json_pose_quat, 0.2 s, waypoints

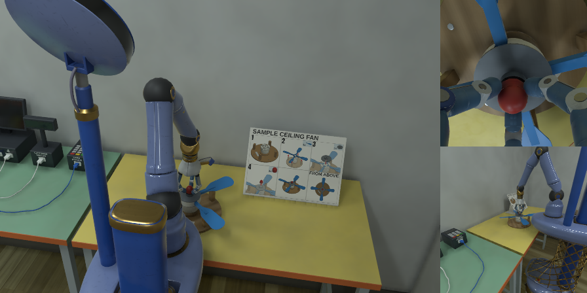R 396 -10 126, 0 0 -100, -100 1 0, 26, tips 0 -22 146, 17 10 147, -19 10 146. Base. Camera -931 -302 1210, 83 11 -54, 16 -99 4
{"arm": {"position": [0.396, -0.010, 0.126], "rotation": [0.002, -0.703, 0.712, 0.001], "gripper": 0.026, "thumb": [0.000, -0.022, 0.146], "index": [0.017, 0.010, 0.147], "middle": [-0.019, 0.010, 0.146]}, "base": [0.000, 0.000, 0.000]}

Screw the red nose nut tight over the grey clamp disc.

{"arm": {"position": [0.396, -0.009, 0.125], "rotation": [0.001, -0.805, 0.593, 0.002], "gripper": 0.028, "thumb": [0.000, -0.023, 0.146], "index": [0.018, 0.010, 0.147], "middle": [-0.021, 0.011, 0.146]}}
